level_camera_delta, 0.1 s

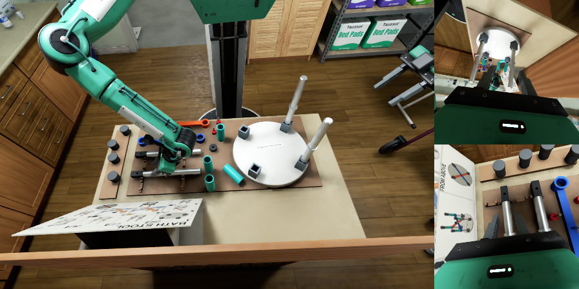R -270 694 352, -66 75 -3, -5 -1 100, 35. L 461 452 450, -63 76 -14, 22 0 -98, 56. Base. Camera 766, -5 84 54, 100 5 0

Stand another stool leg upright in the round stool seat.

R500506499 B500500500
